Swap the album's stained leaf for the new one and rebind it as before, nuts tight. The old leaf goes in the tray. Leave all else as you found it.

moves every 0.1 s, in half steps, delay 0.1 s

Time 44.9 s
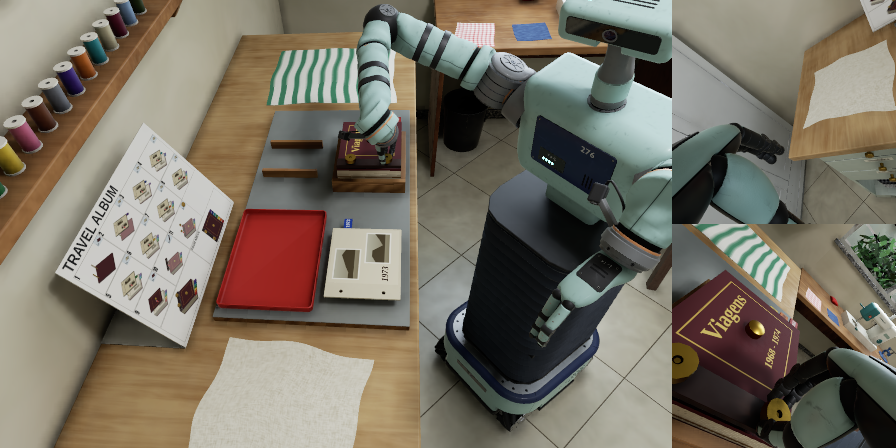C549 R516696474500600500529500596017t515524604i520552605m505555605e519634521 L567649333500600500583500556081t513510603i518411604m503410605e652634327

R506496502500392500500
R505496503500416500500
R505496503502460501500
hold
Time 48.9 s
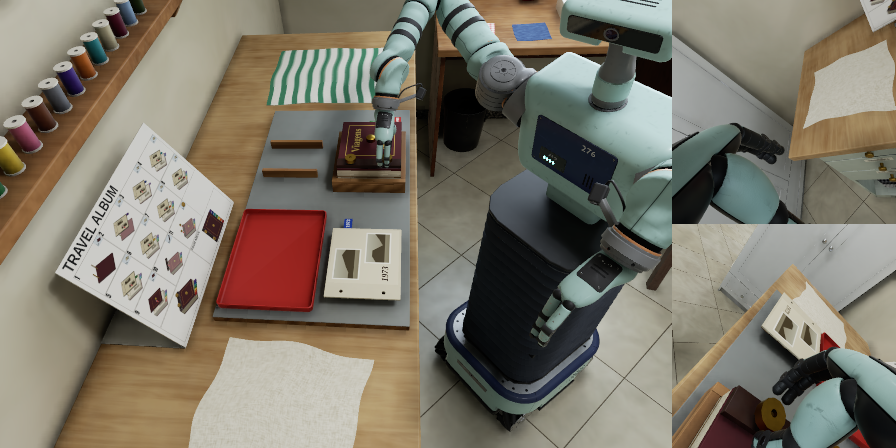C549 R516696474500600500472500404035t513515604i520563605m506563605e555634559 L567649333500600500583500556081t513510603i518411604m503410605e652634327

Rt500505500m500495500
Ri500495500m500495500
Rt500504500i500495500m500495500
Rt500503500i500495500m500495500
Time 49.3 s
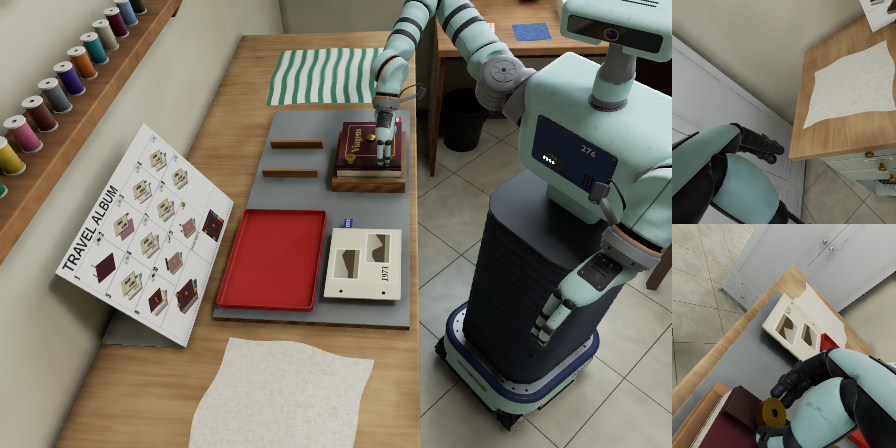C549 R516696474500600500473500404025t513520604i520557605m506558605e556634559 L567649333500600500583500556081t513510603i518411604m503410605e652634327

Rt500499500i500495500m500495500
Ri500499500m500495500
Rt500503499i500498499m500499499
Rt501514497i499494498m499496498
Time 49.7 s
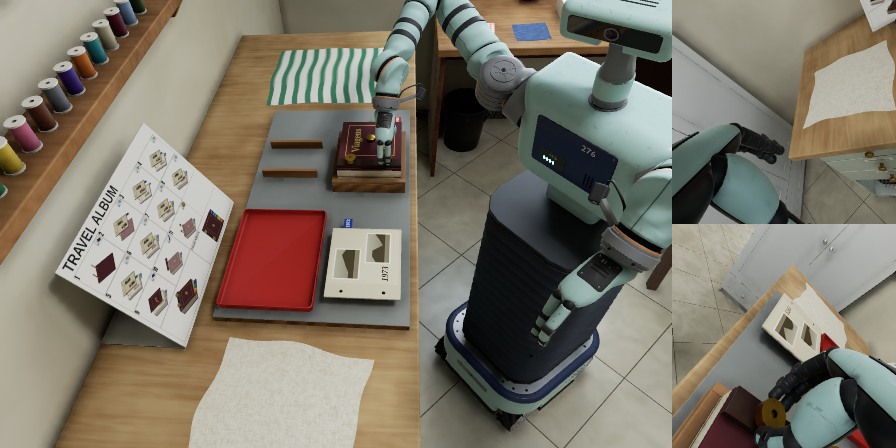C549 R516696474500600500473500404023t513519604i520555606m506554606e556634559 L567649333500600500583500556081t513510603i518411604m503410605e652634327

Rt501519495i499491497m499493497
R503498502500492500500
R502498501500470500500m500492497
R502498501500444500500i498491498
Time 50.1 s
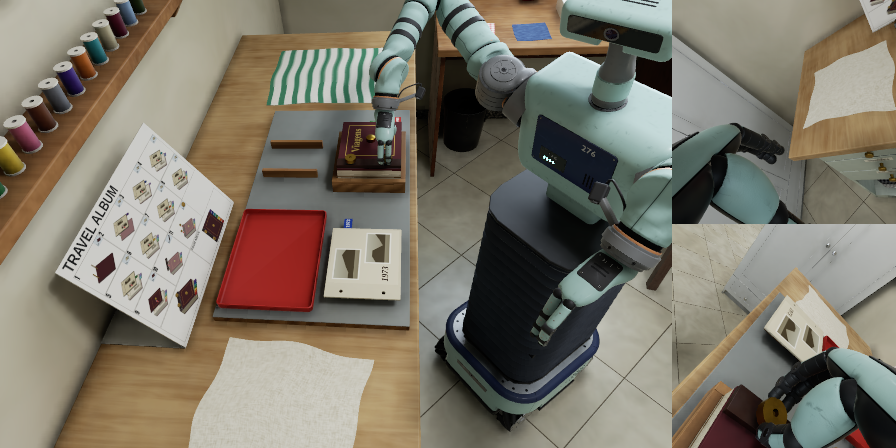C549 R517696474500600500483500401019t513522604i520554605m505554605e554635558 L567649333500600500583500556081t513510603i518411604m503410605e652634327

R502498501500418500500t501517495i498491497
R500498503500400500500t501519494i498489497m500490496
R499498502500394500500t501522493i499488496m500489495
R500498500500392500500
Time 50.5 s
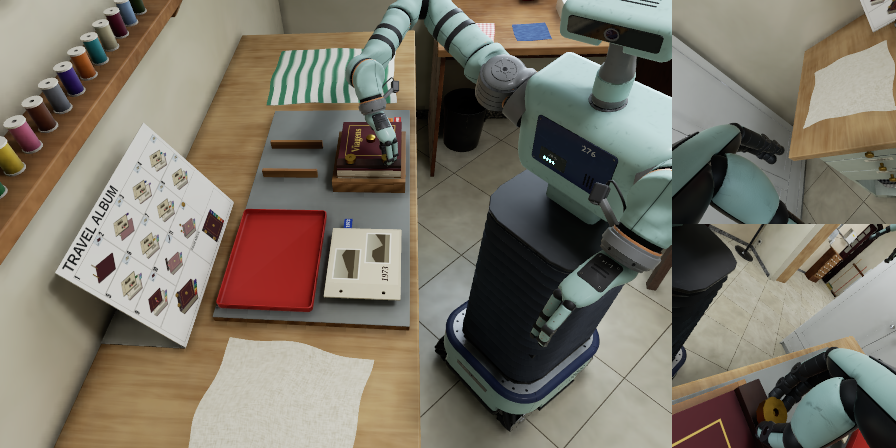C549 R517696474500600500542500409018t514523604i520554605m505554605e546638555 L567649333500600500583500556081t513510603i518411604m503410605e652634327

R502498501502392501500i498487496
R500498503502392501500t500522492
R500498503502392501500e435514429
R500498500502394501500
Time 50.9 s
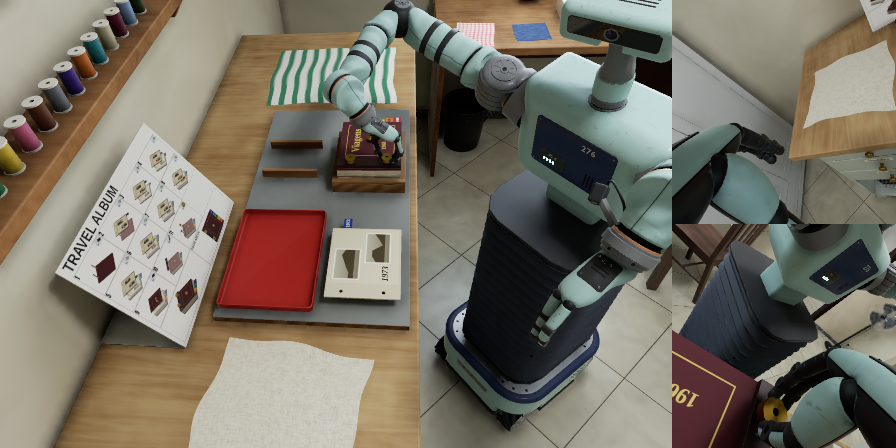C549 R517696474500600499598500481018t514523604i520554606m506554605e527643540 L567649333500600500583500556081t513510603i518411604m503410605e652634327

R500498500502394501500
R500498500503394502500
R500498500503394502500e474478440
R500498500502392501500
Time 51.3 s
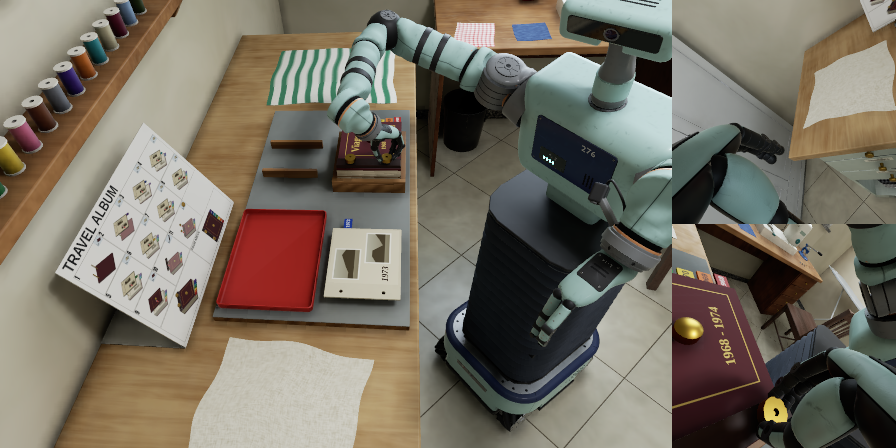C549 R517696474501600500581500558018t513523604i520554606m506554605e519641526 L567649333500600500583500556081t513510603i518411604m503410605e652634327

R500498500500392503500
R500498500500392503500
R500498500500392503500
R500498500500392503500
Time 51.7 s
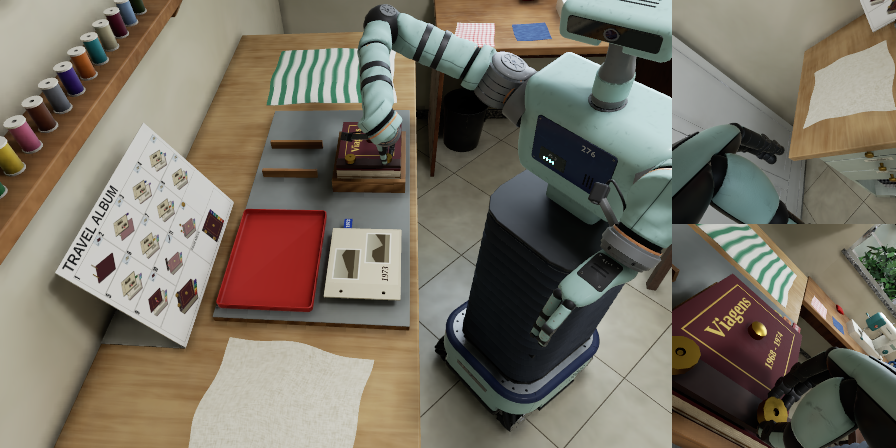C549 R517696474501600500522500597018t513523604i520554606m506554605e518635521 L567649333500600500583500556081t513510603i518411604m503410605e652634327

R500496500500392503500
R498496499500410500500
R500498500500452500500
hold
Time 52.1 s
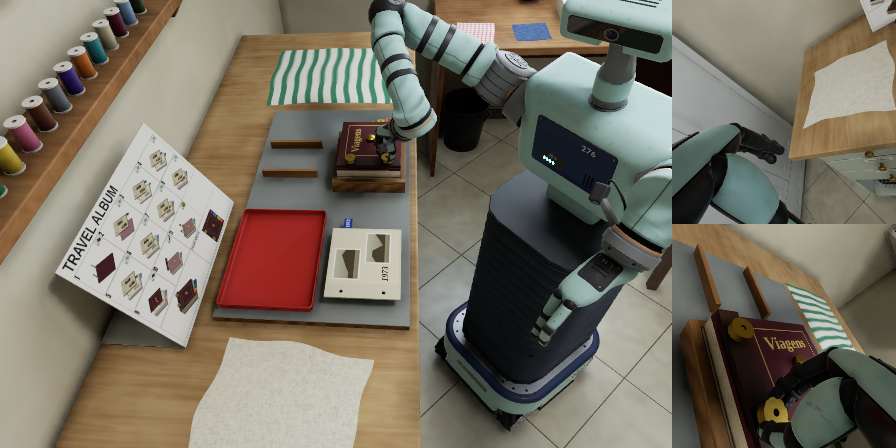C549 R517696474500600500454500589018t513523604i520554606m506554605e521629522 L567649333500600500583500556081t513510603i518411604m503410605e652634327

hold
hold
Rt501513496i499492497m499492497
Rt500502500i500499500m500499500
R500498500500506500500t500499500i500501500m500501500
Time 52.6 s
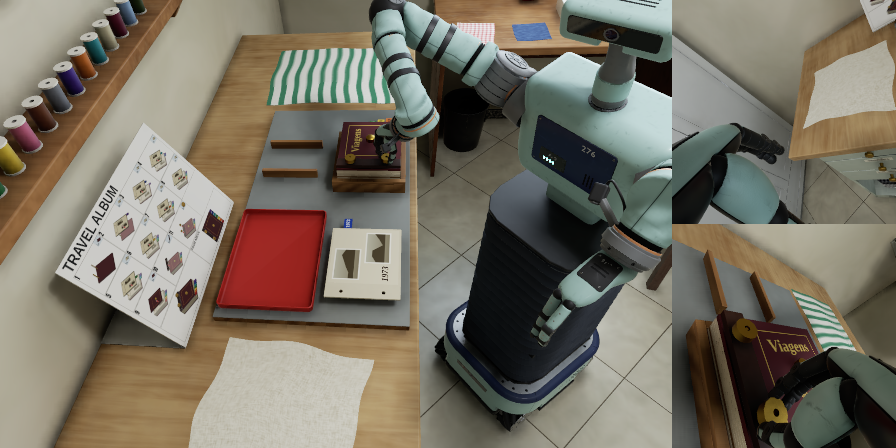C549 R517696474500600500452500588019t513522604i521554605m506555605e522629522 L567649333500600500583500556081t513510603i518411604m503410605e652634327

R501498498500510500500t500499500i500502500m500502500
R501498498499520502500t501499500i500502500m500502500
R502498501499536502500t501498500i500502500m500502500
R500498503500566500500t500493500i499508500m500506500
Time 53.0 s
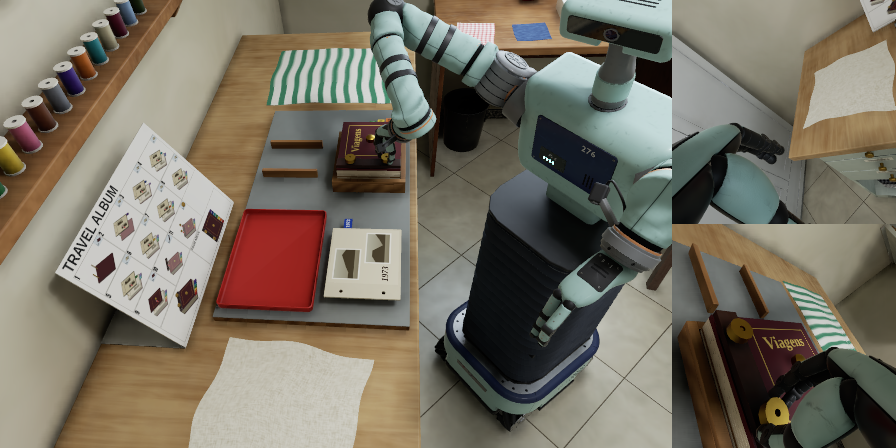C549 R516696474500600500468500595024t513521604i521556606m506558606e521630521 L567649333500600500583500556081t513510603i518411604m503410605e652634327

R500498503500594500500t500495500m500507499
R502498501500606500500m500504499
R503498502500606500500i500501500
R502498504500606500500t500499500
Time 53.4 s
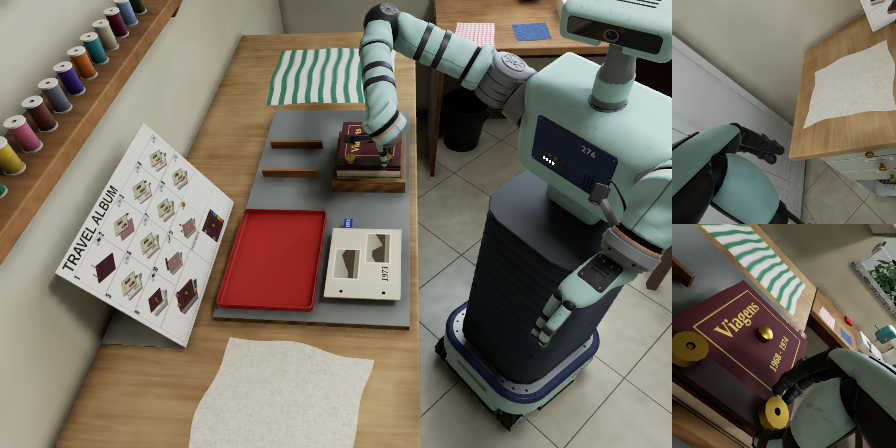C549 R516696474500600500543500590035t513516604i520564606m506564605e518636521 L567649333500600500583500556081t513510603i518411604m503410605e652634327

R502498504499606502500
R503498502499606502500
R502498501500606500500
R502500501500608500500e530510555
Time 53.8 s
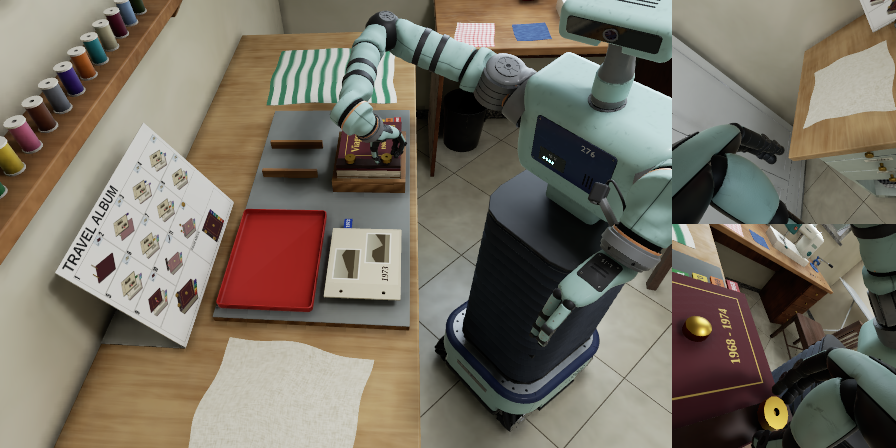C549 R516696474500600501596500530035t513515604i520563606m506564605e521644531 L567649333500600500583500556081t513510603i518411604m503410605e652634327

R503500502499608502500
R503498502497606500500
R503496502497606500500
R502496501499608502500
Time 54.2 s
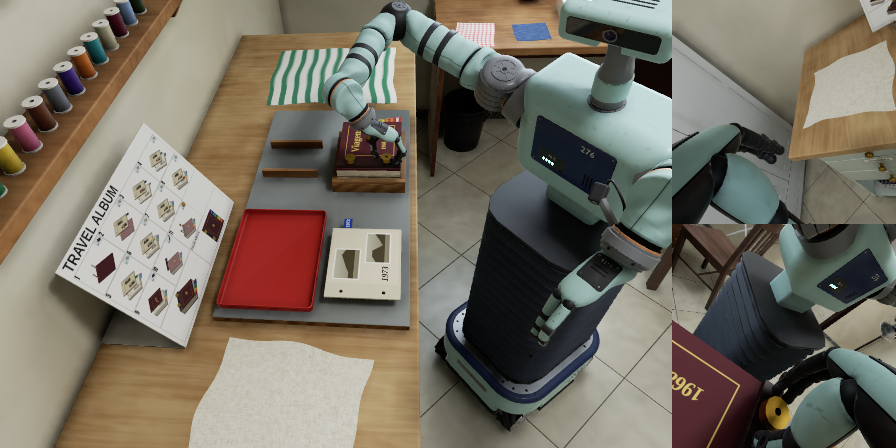C549 R517696474500600501586500449035t513515604i520563606m506564605e532642545 L567649333500600500583500556081t513510603i518411604m503410605e652634327

R503498500499608502500
R504498501499606502500
R504498501499606502500
R503498500498606503500e568478531
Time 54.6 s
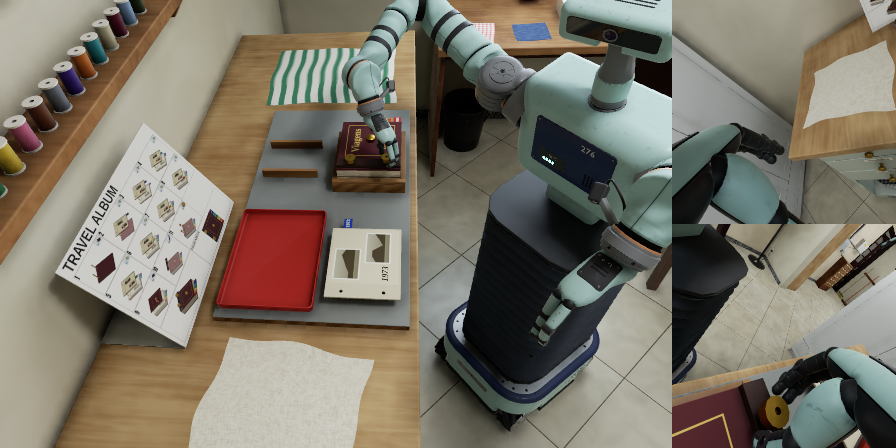C549 R516696474501600502531502405035t513515604i520563606m506564605e544638553 L567649333500600500583500556081t513510603i518411604m503410605e652634327

R503498500498600503500
R506496499496560502500
R506496499496518502500
R503498500499502502500
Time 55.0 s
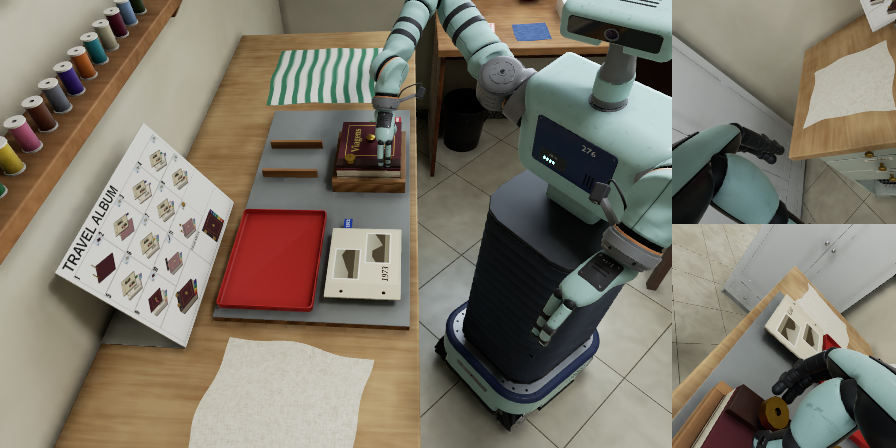C549 R517696474500600500473500404035t513515604i520563606m506564605e556633558 L567649333500600500583500556081t513510603i518411604m503410605e652634327

hold
hold
Rt500502500i500496499m499498500
Rt500505500i500493499m499496500
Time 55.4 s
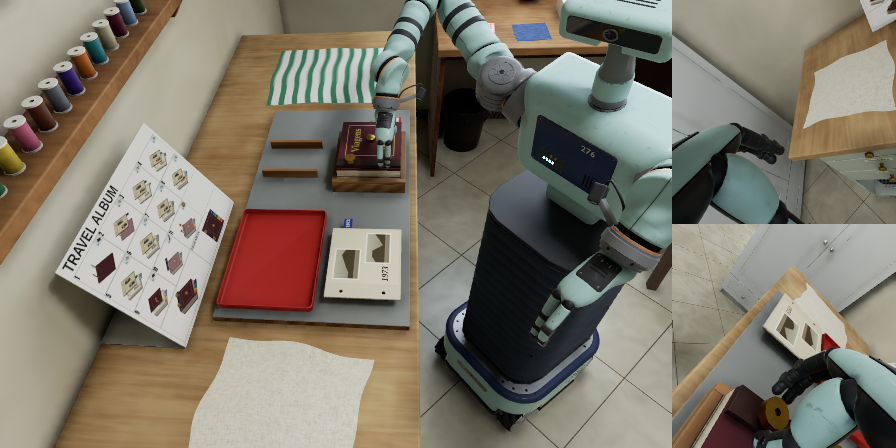C549 R517696474500600500473500404035t513515604i520563606m506564605e556633558 L567649333500600500583500556081t513510603i518411604m503410605e652634327

Ri500494500
Rt500504500i500496500m500496500
Rt500504500i500496500m500496500
Ri500495500m500496500
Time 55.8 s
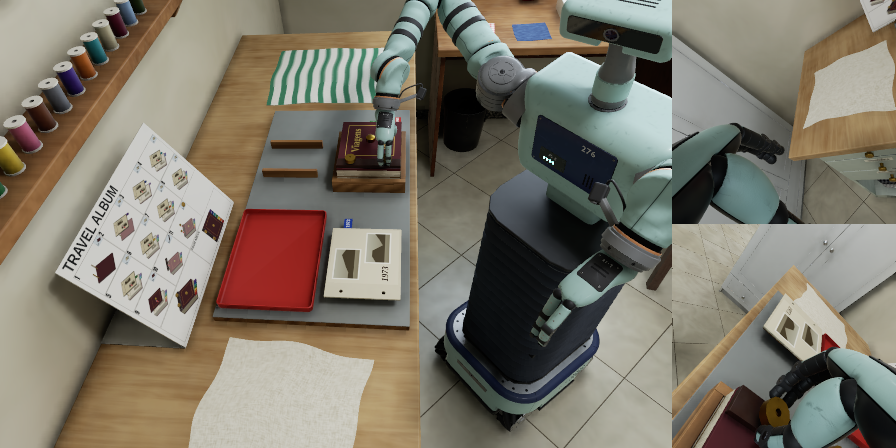C549 R517696474500600500473500404023t513521604i520556605m505558605e556633558 L567649333500600500583500556081t513510603i518411604m503410605e652634327

Rt500504500m500496500
Rt500499500i500501500m500496500
Rt500503499i499497499m500499500
Rt501513497i498492498m500496498
Rt501518495i498490497m500494497
Rm500493497
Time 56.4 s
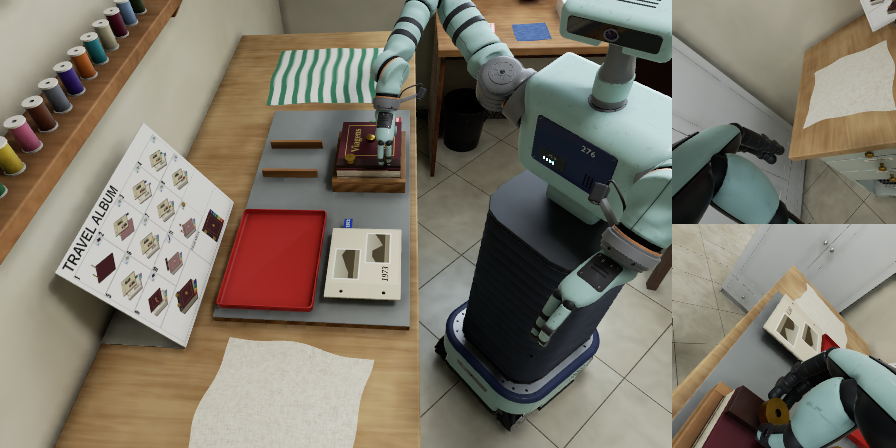C549 R517696474500600500473500404019t513523604i520553605m505555605e556633558 L567649333500600500583500556081t513510603i518411604m503410605e652634327

R502496501500496500500t501517495i499490497
R499498502500478500500
R500498503500452500500
R500498503502424501500t501517494i498490497m500492497
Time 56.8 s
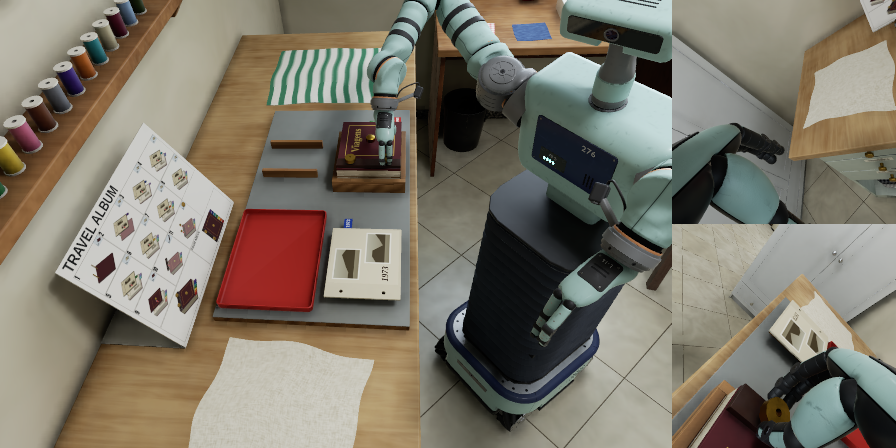C549 R517696474500600500491500400018t513524604i521553605m505555605e554634558 L567649333500600500583500556081t513510603i518411604m503410605e652634327

R500498500502404501500t501519493i498488496m500491496
R500498500500394500500t501521492m499490496
R502498501500392500500t501523492i498487496m499489496
R502496501501392498500
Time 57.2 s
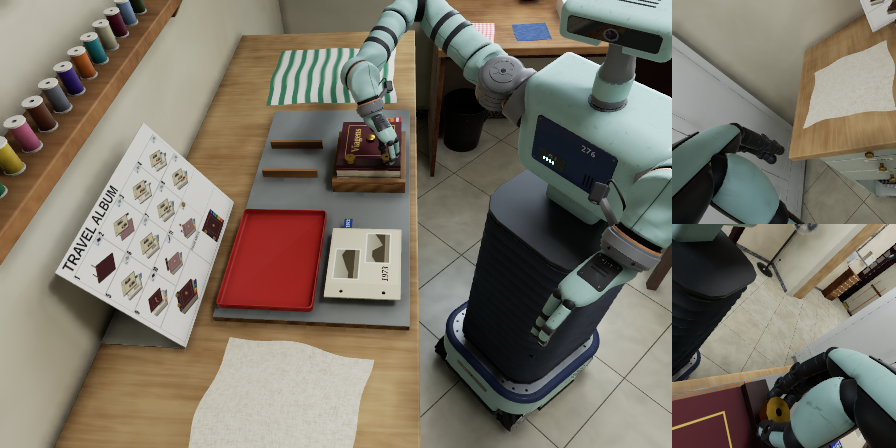C549 R517696474499600500564500423017t514524604i521553605m505555604e539640550 L567649333500600500583500556081t513510603i518411604m503410605e652634327

R500496500501394498500e426522438
R501498498500394500500
R503498500502392501500
R503498500502392501500
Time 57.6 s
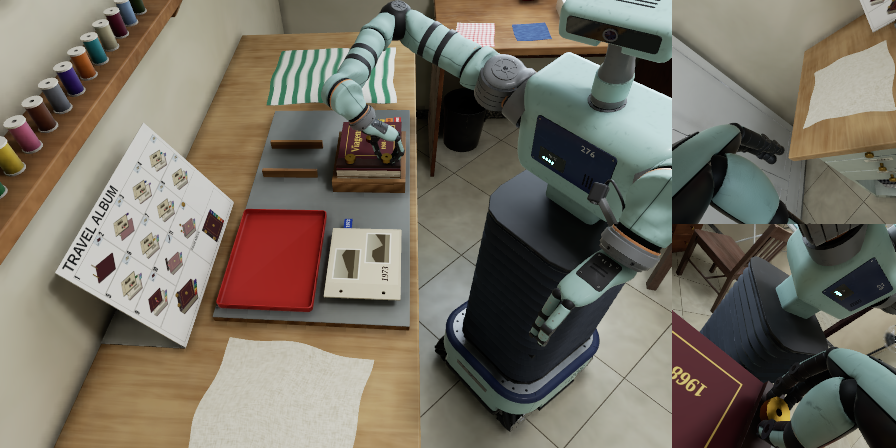C549 R517696475500600499599500484017t513524604i521552606m505555605e528643541 L567649333500600500583500556081t513510603i518411604m503410605e652634327

R503496500502394501500
R503496500502392501500
R504498498502392501500
R504498498500394503500e489464450
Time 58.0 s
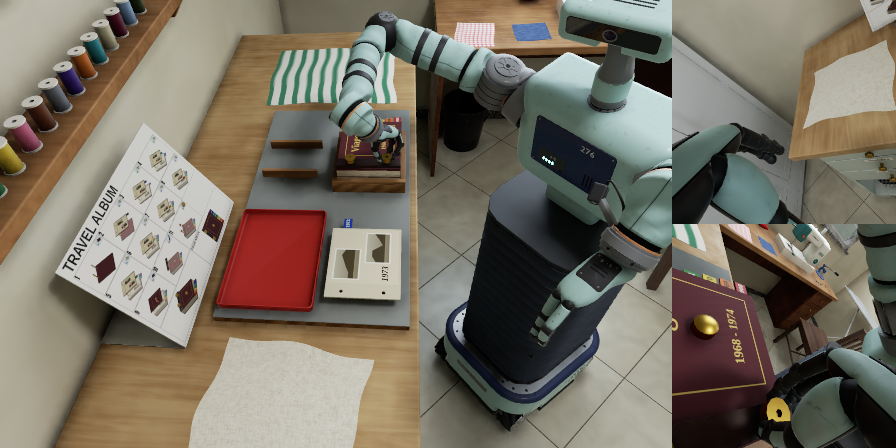C549 R516696474501600499579500562017t514524604i521552606m505555605e519643528 L567649333500600500583500556081t513510603i518411604m503410605e652634327

R503496500500392503500
R504496501502392501500
R504496501502394501500
R504496501500392503500
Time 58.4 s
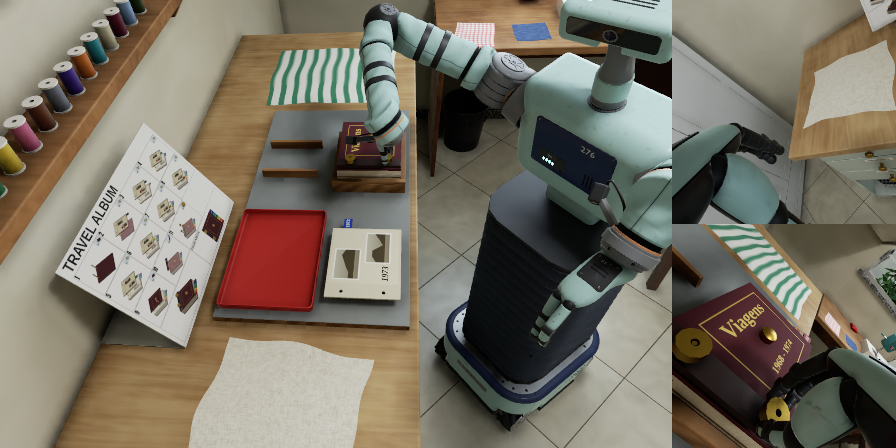C549 R516696474501600500498500600017t514524604i521552606m505555605e519633520 L567649333500600500583500556081t513510603i518411604m503410605e652634327

R503496502500400503500
R503496502500438500500
R503496502500478500500
hold
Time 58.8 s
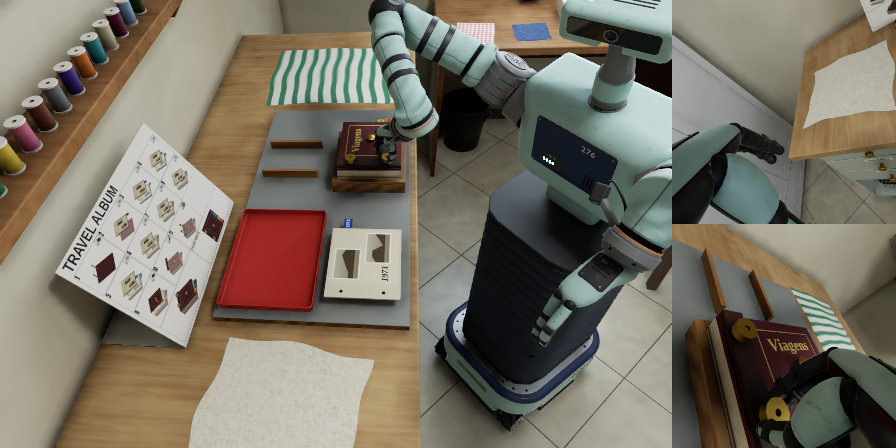C549 R517696474500600500452500588017t514524604i521552606m505554605e521630522 L567649333500600500583500556081t513510603i518411604m503410605e652634327

hold
Rt500517494i497490496m500493497
R502498501499502502500t500506499i499497499m500497499
R502498501499506502500t500499500i500501500m500501500
R503496502500510500500t500499500m500501500
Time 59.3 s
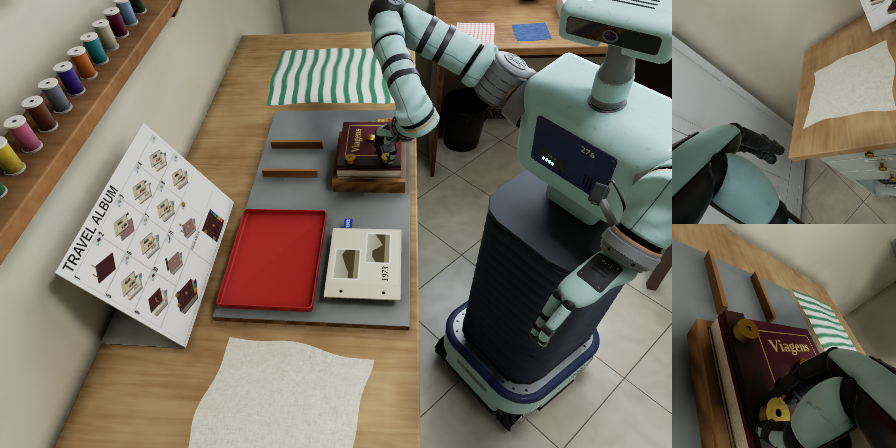C549 R517696474500600500453500588018t514523605i521553606m505555605e522630522 L567649333500600500583500556081t513510603i518411604m503410605e652634327

R502498501500520500500t500499500i500502500m500502500
R502498501500536500500t500498500i500502500m500502500
R502498501500566500500t500495500i500507500m500506500
R502498501500594500500t499493500i500510500m500508500
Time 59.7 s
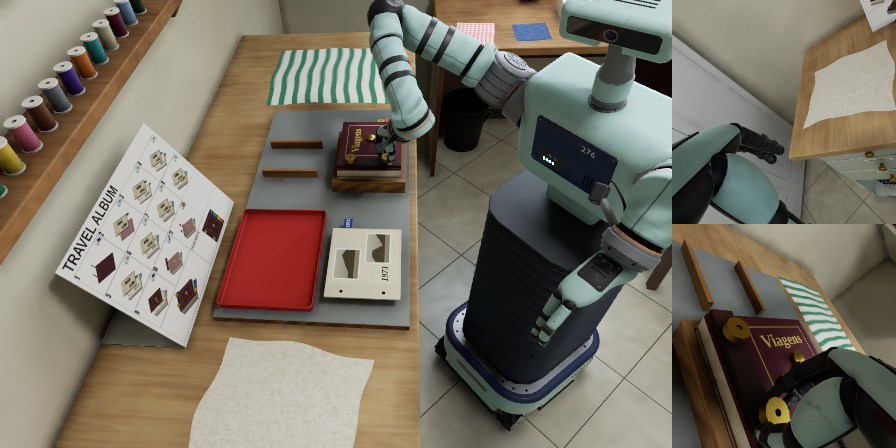C549 R517696474500600500468500595022t514521605i521555606m505557605e521631521 L567649333500600500583500556081t513510603i518411604m503410605e652634327

R502498501500604500500t499495500i499507499m500505500
R500498503499606502500t499498500
R500498503499606502500i499500500m501499500
R502498504500608500500
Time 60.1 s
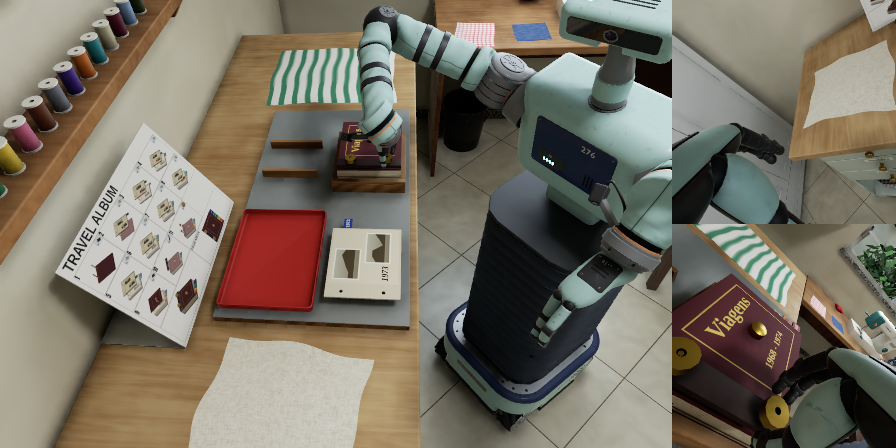C549 R517696474500600500552500585036t513515605i521564605m505564605e518639523 L567649333500600500583500556081t513510603i518411604m503410605e652634327

R502498504500608500500
R500496503500606500500
R502496501499606502500
R504498501499606502500
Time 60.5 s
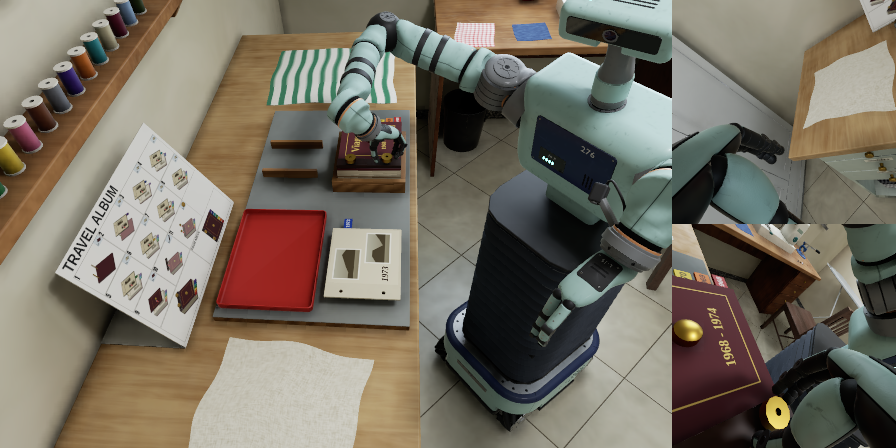C549 R516696474500600501596500529035t513515605i520563606m506563605e521645531 L567649333500600500583500556081t513510603i518411604m503410605e652634327

R503498502497606500500
R502498501497608500500
R503496500499608502500
R503496500499606502500
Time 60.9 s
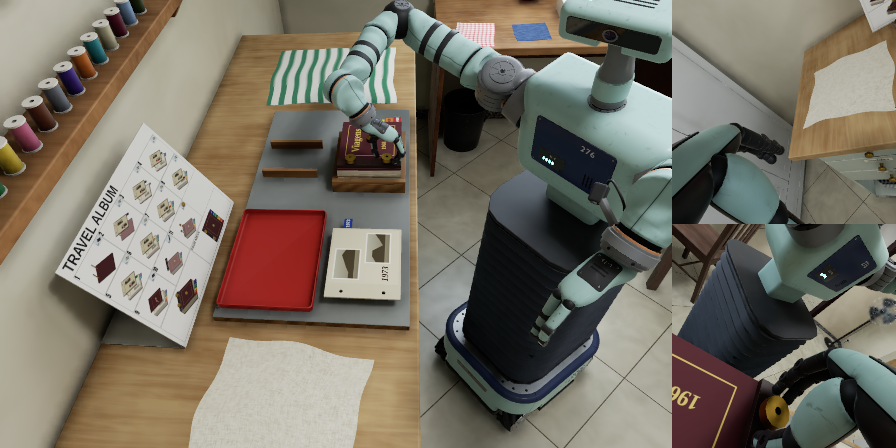C549 R516696474500600501580501440035t513515605i520563606m506563605e535641548 L567649333500600500583500556081t513510603i518411604m503410605e652634327

R503498500497606500500
R503498500499608502500e576474544
R504496501499608502500
R504496501496598502500
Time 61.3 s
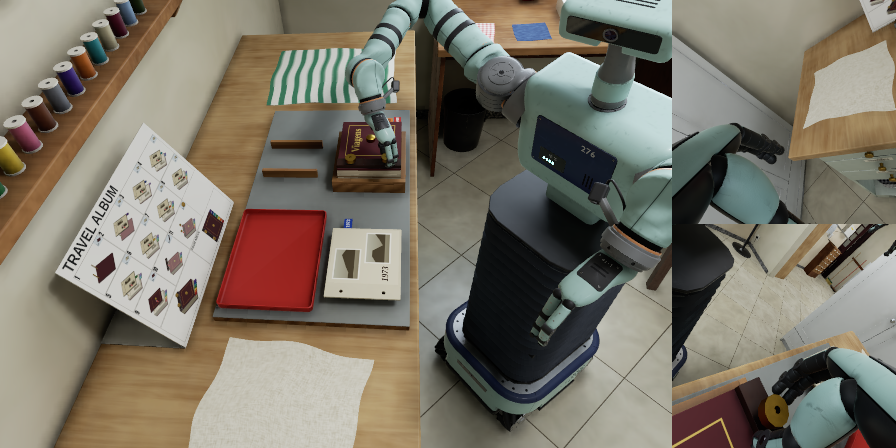C549 R516696474501600502510502400035t513515605i520563606m506563605e552635557 L567649333500600500583500556081t513510603i518411604m503410605e652634327

R503496500496560502500
R504496498
hold
hold
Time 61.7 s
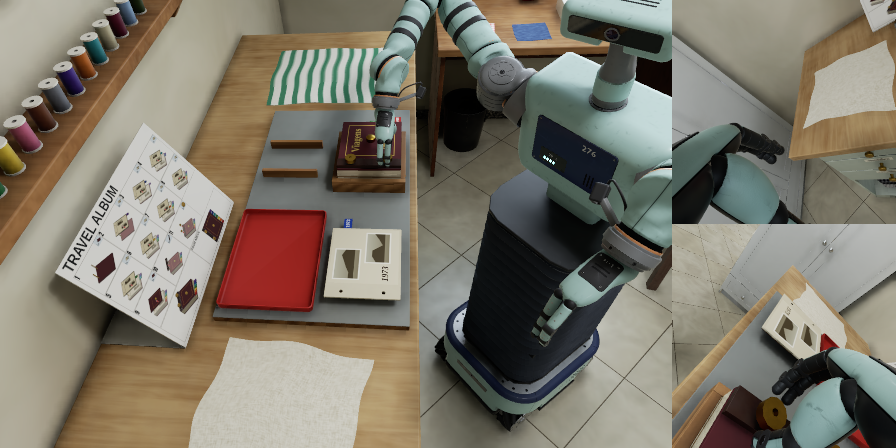C549 R517696474500600500473500404035t513515605i520563606m506563605e556633558 L567649333500600500583500556081t513510603i518411604m503410605e652634327

Rt500503500i500496500m500498500
Rt500506500i500494500m500495500
Ri500494500
Rt500505500i500494500m500495500
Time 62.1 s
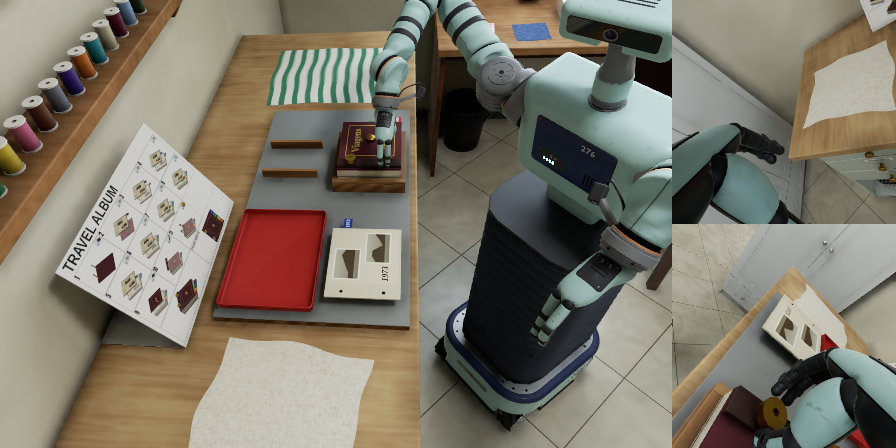C549 R517696474500600500473500404028t513519605i520559606m506560605e556633558 L567649333500600500583500556081t513510603i518411604m503410605e652634327

Rt500505500i500494500m500495500
Rt499500500i500494500m500495500
Ri500498499m500495500
Rt500507498i499496498m500498499
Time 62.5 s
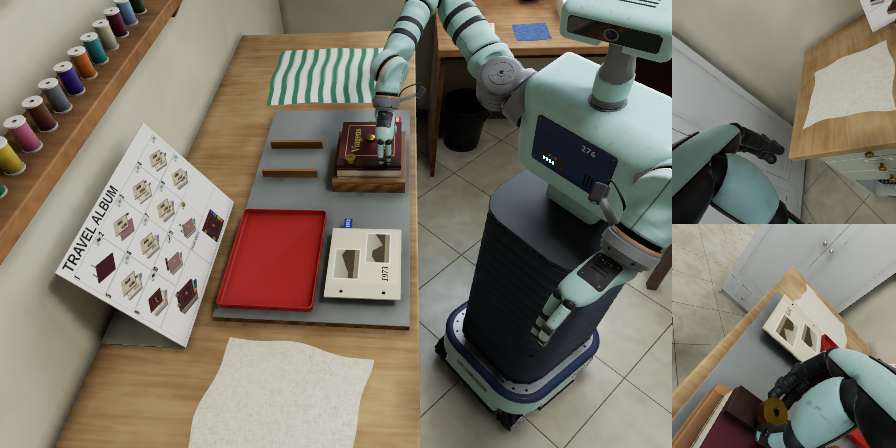C549 R517696474500600500473500404021t513521605i521554606m506555605e556633558 L567649333500600500583500556081t513510603i518411604m503410605e652634327

Rt501517495i498492497m499495497
Rt502525492i498488497m499492496
R502498501502496501500t502526491i498488496m499490496
R500498500502478501500i498487496
